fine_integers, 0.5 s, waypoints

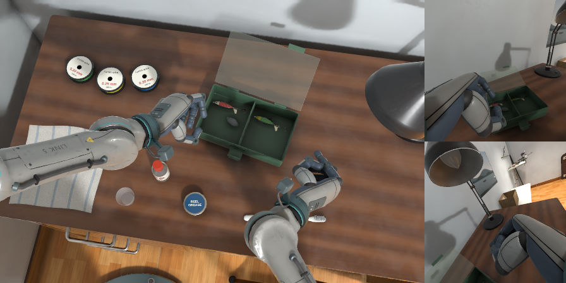R 612 -326 896, 85 23 -47, 21 -97 -9, 0, tips 22 45 80, 18 50 119, 6 36 86, -9 32 78, -20 32 71. L 613 -86 888, 11 -56 -82, -99 2 -14, 6, tips 18 -30 104, 18 -66 105, 7 -36 86, -8 -31 79, -18 -32 70. Camera 329 -195 1721, 29 9 -95, 29 -96 -1
61177,-32608,89568,-25313,-1969,-15070,0,2160,4484,7985,1774,4952,11919,628,3645,8645,-877,3153,7780,-1951,3226,7060,61256,-8560,88806,18694,-19865,7202,570,1781,-3028,10409,1798,-6605,10545,672,-3590,8625,-844,-3116,7863,-1818,-3239,7036

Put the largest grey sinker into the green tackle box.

done
